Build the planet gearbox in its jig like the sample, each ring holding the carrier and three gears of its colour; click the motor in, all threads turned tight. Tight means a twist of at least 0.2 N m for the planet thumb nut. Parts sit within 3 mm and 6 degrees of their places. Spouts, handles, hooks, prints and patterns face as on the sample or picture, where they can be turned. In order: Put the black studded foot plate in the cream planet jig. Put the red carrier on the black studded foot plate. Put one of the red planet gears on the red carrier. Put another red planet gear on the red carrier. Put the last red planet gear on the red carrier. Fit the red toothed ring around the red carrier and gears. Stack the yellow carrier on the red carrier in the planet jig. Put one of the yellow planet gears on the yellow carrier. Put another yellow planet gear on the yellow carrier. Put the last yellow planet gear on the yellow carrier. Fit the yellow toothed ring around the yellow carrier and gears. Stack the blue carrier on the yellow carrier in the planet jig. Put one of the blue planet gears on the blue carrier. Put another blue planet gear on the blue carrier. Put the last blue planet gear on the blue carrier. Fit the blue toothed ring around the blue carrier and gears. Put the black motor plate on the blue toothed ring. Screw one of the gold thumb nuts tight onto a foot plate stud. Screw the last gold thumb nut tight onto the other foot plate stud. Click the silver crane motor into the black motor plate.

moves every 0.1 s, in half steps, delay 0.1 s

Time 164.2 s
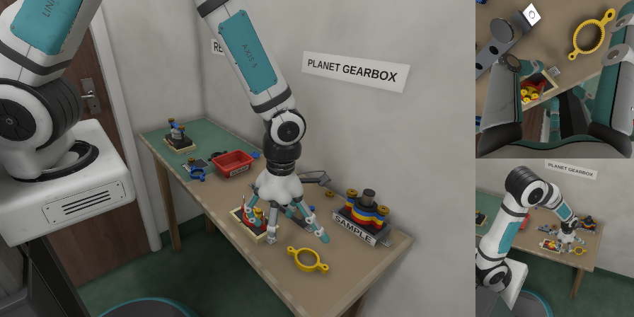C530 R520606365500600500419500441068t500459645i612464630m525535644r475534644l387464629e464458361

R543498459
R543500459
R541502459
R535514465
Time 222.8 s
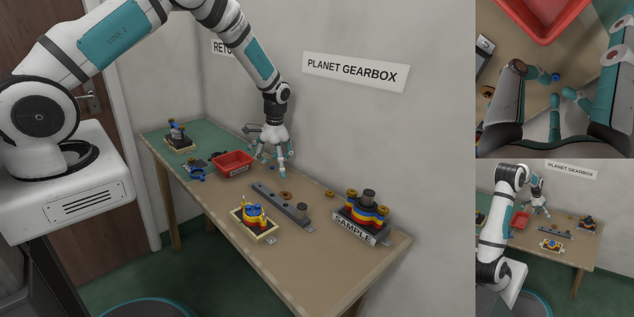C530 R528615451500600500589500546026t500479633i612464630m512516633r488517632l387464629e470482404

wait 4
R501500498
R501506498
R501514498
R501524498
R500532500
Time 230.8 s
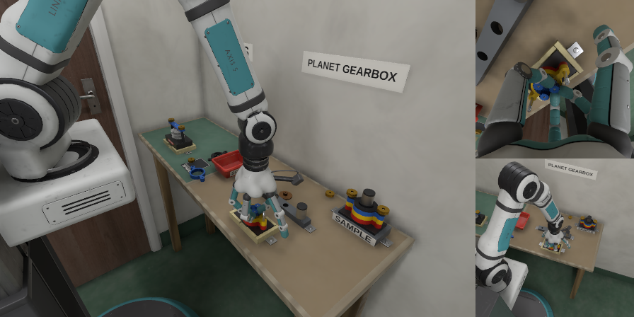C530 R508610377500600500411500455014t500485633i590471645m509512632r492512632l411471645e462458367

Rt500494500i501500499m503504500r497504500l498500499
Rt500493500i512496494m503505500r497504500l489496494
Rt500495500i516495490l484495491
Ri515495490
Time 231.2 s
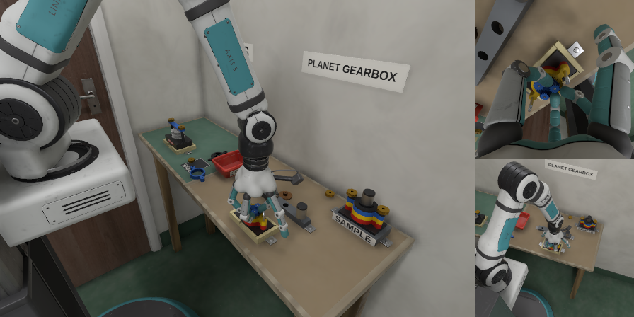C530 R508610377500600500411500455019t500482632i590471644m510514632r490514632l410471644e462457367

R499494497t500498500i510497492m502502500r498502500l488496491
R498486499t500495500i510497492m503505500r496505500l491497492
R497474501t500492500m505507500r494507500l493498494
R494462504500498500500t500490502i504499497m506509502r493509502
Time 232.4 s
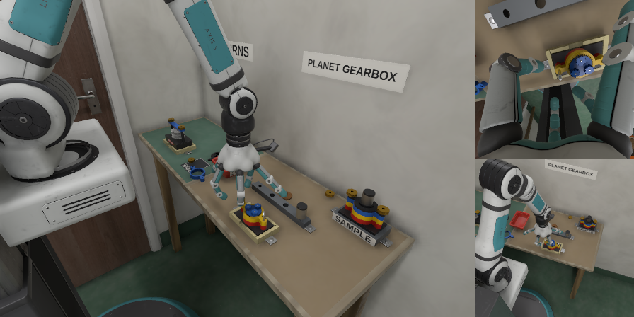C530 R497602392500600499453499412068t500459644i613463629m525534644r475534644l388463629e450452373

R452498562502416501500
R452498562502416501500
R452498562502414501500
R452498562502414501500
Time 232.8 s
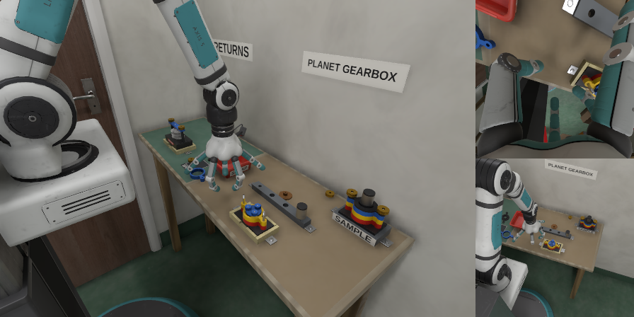C530 R488602405500600499507499400068t500458644i613463629m525534644r475534644l388463629e445451379

R454498563502414501500
R454500563501416503500
R452500562501416503500
R454498563502414501500
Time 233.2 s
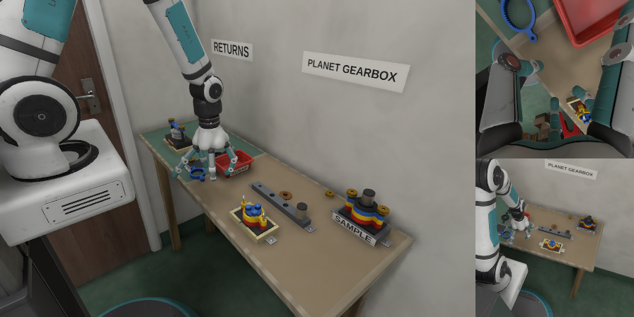C530 R477602420500600499571499429068t500458644i613463629m525534644r475534644l388463629e441451386

R455500561502414501500
R453506560502414501500
R457518555502418501500
R466534548501426503500
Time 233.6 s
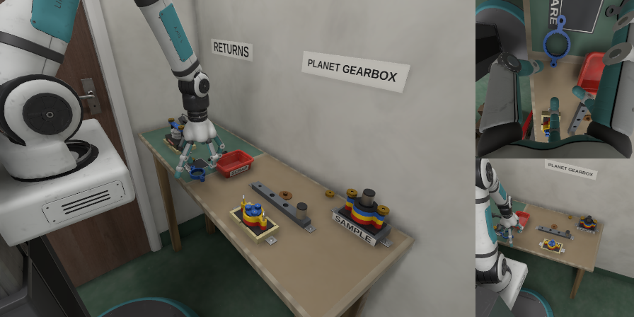C530 R468603433501600499598499478068t500458644i613463629m525534644r475534644l388463629e437453393

R474542534501440503500
R483534520502462501500
R491520508502480501500
hold
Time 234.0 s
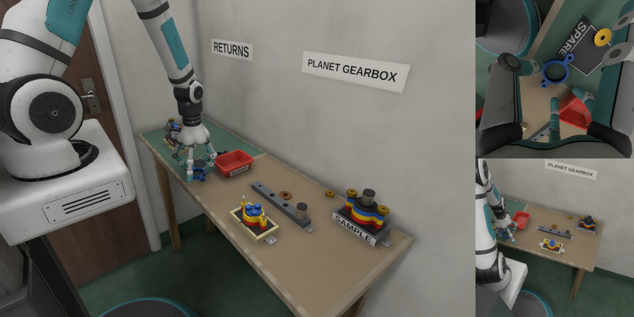C530 R461611443500600500596500530068t500458644i613463629m525534644r475534644l388463629e437458402

R499500497500498500500
hold
hold
hold
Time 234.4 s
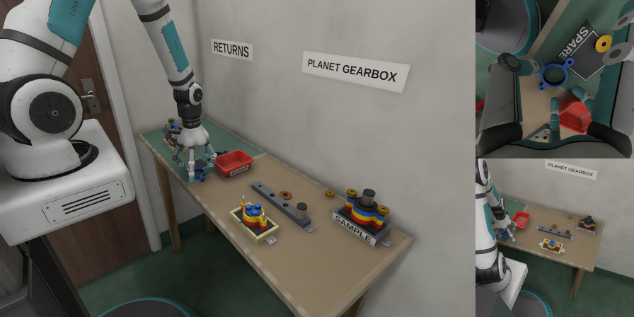C530 R461612443500600500594500533068t500458644i613463629m525534644r475534644l388463629e438459403

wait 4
R501498498
hold
R501498496
hold
hold
hold
R499500497
R499506497
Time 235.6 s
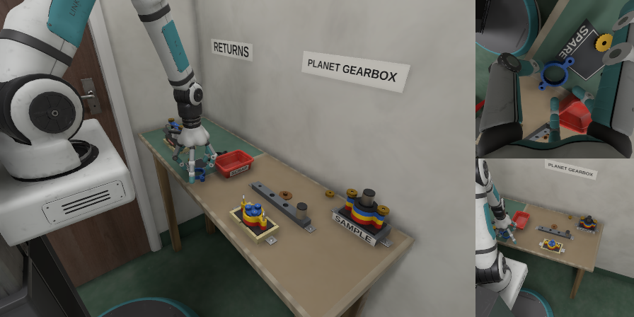C530 R461612443500600500594500533068t500458644i613463629m525534644r475534644l388463629e438459403

R499514496
R499526496
R499532496500502500500
R499526497
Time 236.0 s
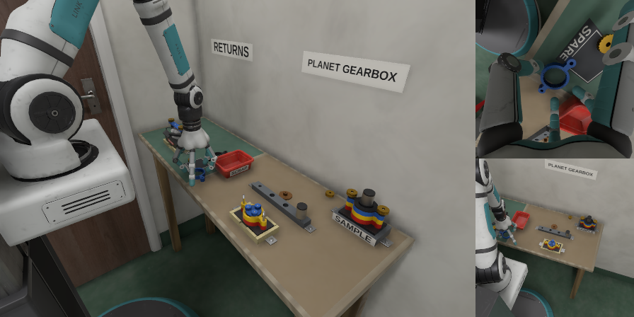C530 R461615443500600500594500533068t500458644i613463629m525534644r475534644l388463629e439461405

R499516497t500501498m499498498r501499498
R501510498t500505494m497496494r503496494
R501508498t500508490m495493490r505493490
R501506498t500510491m494492491r506492491
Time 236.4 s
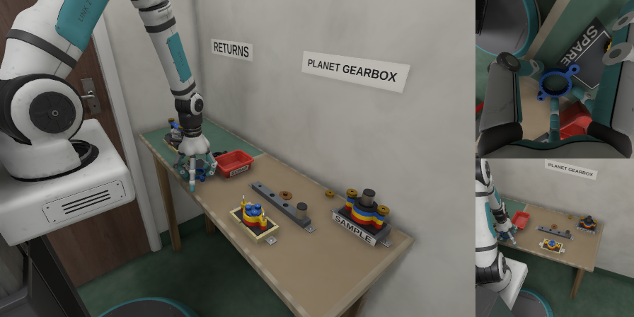C530 R461620442500600500595500532064t500460642i613463629m523532642r476532642l388463629e441464408

R499504497t500509495m499499500r501499500
R499502497t500502502m500500502r500500502l501501501
R499502497t500502502i497501503m499497501r502498501l504501503
Rt500502501i493502506m496494498r504495498l506502505
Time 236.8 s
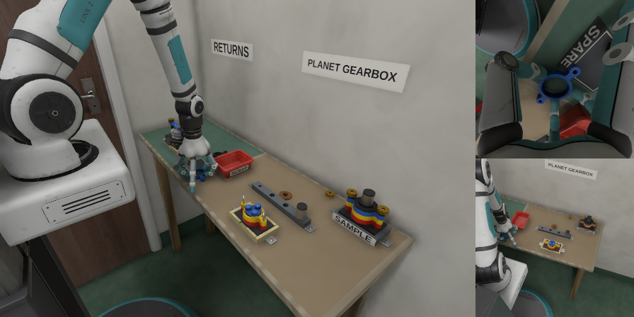C530 R461621442500600500595500532054t500467636i613463629m521529638r479529637l388463629e441464409

Ri493503506l506502505
Rt500505497i493502505m496495496r504495496l506502505
Ri494502505r504496497l506502505
Ri494502504m496496497l506502504
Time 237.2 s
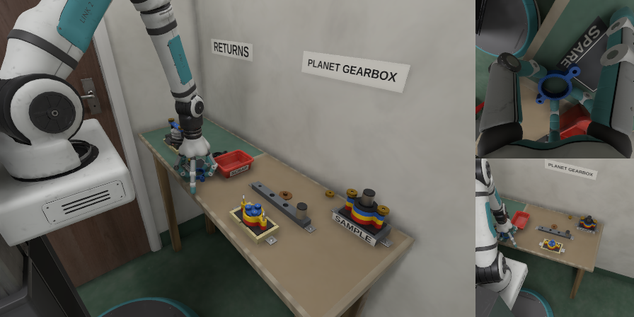C530 R461621443500600500595500532052t500466638i606465635m520528637r480527637l393465634e441465409

Ri494502504l506502504
R501498498i495502503l506502504
R501490498i494502504l506502504
R501478496i493502504l506502504
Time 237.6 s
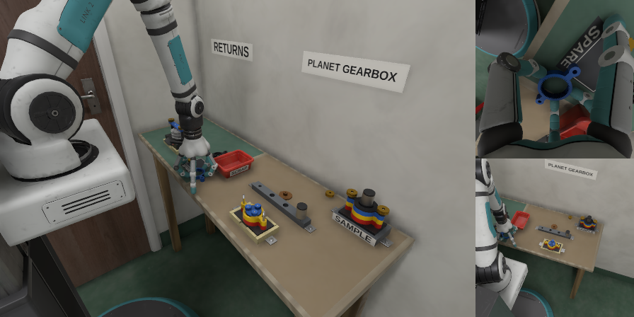C530 R461622443500600500595500532052t500466637i600467639m520527636r480527636l401468639e442465409

R502456492l507502504
R509434486i496501502m496497498l506502503
R521420469i497501502l505502502
R535418450500498500500
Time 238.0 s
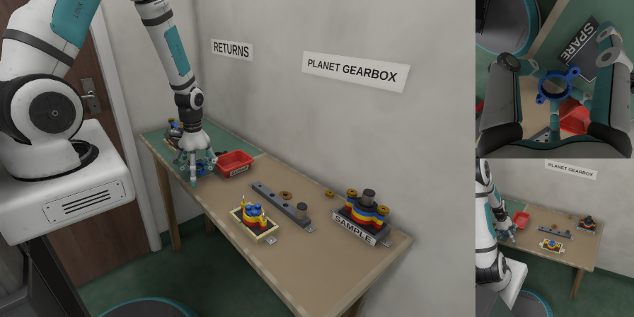C530 R462613441500600500595500532052t500466637i593469643m520527636r480527636l408470644e439459403

R549434432
R560454419500496500500
R564476412
R568490408
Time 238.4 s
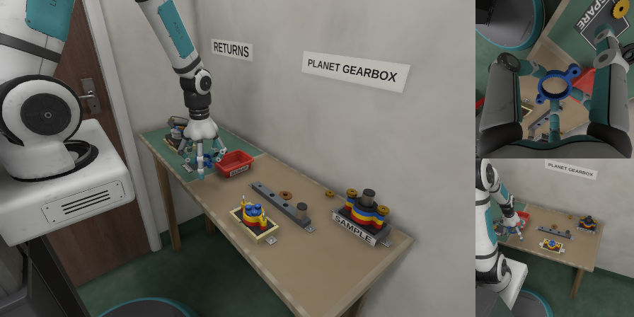C530 R470600430500600500594500533052t500466637i591470645m520527636r480527636l411471645e437450387

R568498408498498499500i501500499
R568500408498496499500
R566500406
R566500406499496497500i498501500
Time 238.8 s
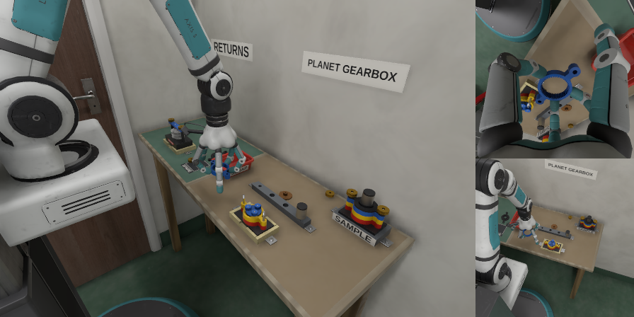C530 R486598409499600501593500536052t500466637i591470644m520527636r480527636l411471645e442449378

R568500408
R566500414500498500500
R556502424500498500500
R545504439
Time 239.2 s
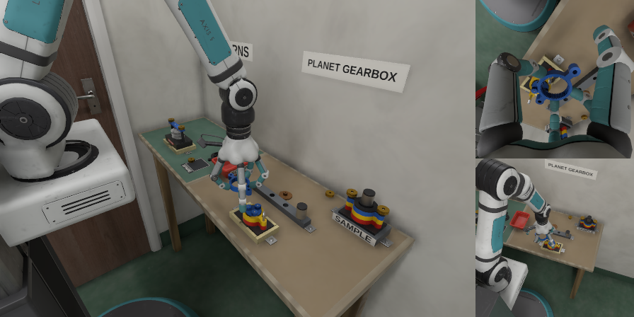C530 R500598390500600501593500538052t500466637i589471645m520527636r480527636l411471645e448450370

R528510459498498499500
R516514476
R506512489
R501504496499500497500
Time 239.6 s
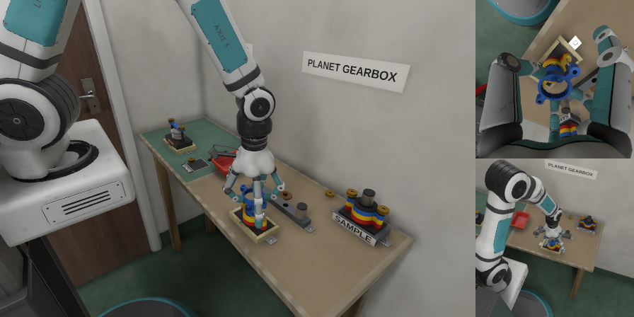C530 R507599381499600501592500539052t500466637i589471644m520527636r480527636l411471645e453452367

hold
hold
hold
hold
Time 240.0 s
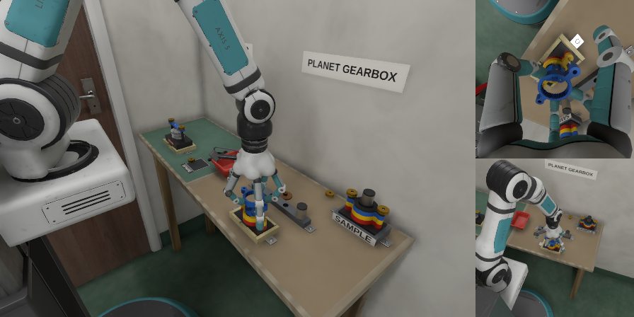C530 R507601380500600500592500539052t500466637i589471644m520527636r480527636l411471645e454452367

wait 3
R498500499
R496504499500498500500
R496508499
R499510497
R499510497
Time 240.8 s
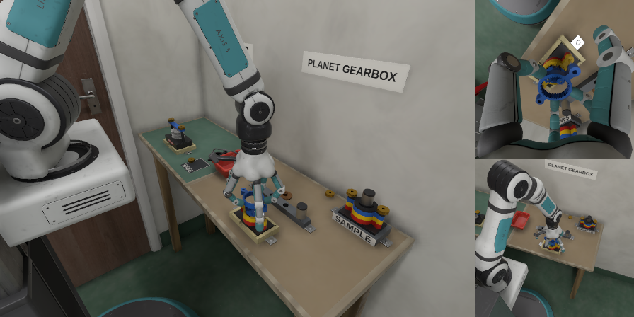C530 R507602381500600500592500540052t500466637i589471644m520527636r480527636l411471645e454453367

R499510497
R498510499
R498510499
R498508499
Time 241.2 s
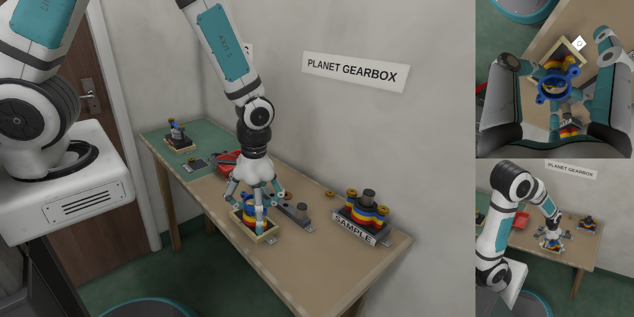C530 R507605381500600500592500540052t500466637i589471644m520527636r480527636l411471645e456454368

R499508497
R499510497
R499510497
R500510500
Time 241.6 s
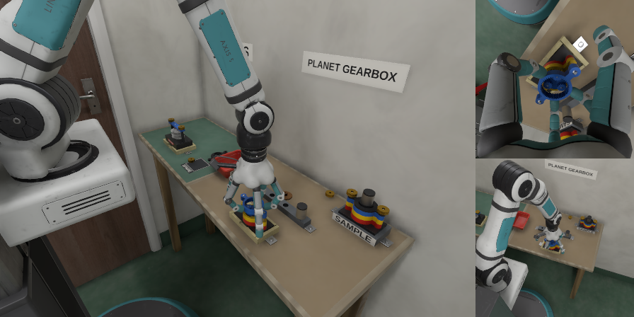C530 R507607380500600500592500540052t500466637i589471644m520528636r480527636l411471645e458455368

R500508500
R498508499
R499510497
R499508497
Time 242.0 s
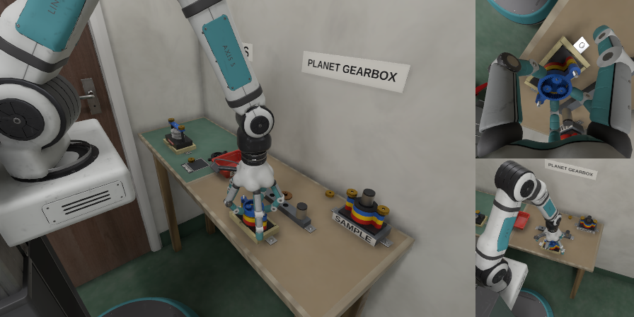C530 R507609381500600500592500540052t500466637i589471644m520528636r480527636l411471645e460457369

hold
Ri500500501m496498499r505497498
hold
hold
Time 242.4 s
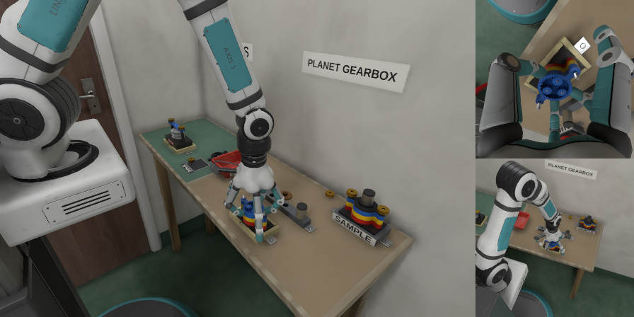C530 R507610380500600500592500540052t500466637i590471645m520528636r480527636l411471645e461457369

Rt500503499i499500500m498498499r502498499
Rt500499500i500500499m500499500r500499500
R499496497t500499501m500500501r499500501
Rt500499501m500501501
Rt500499502m500501502r500501502
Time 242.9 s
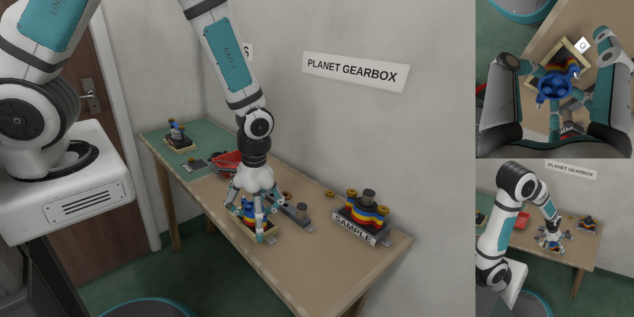C530 R507610380500600500592500540054t500465637i589471645m521528637r479528637l411471645e461457369

Rt500499502i502499499m501501502r499501502l498499499
R500496500t500498503m501502503r499502503
Ri507498497m501501501l492498496
R499496497t500499501i514496492r499501501l485495492
Rt500499500i513496492l484495490
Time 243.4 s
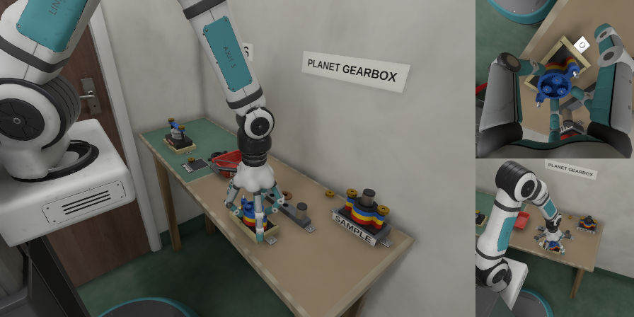C530 R507609380500600500592500540059t500463641i591470644m522530640r478530640l410471644e461457369

Rt500499499i512496492m500501500r500501500l488496491
Ri509497493l492497493
Ri508497494l491497492
hold
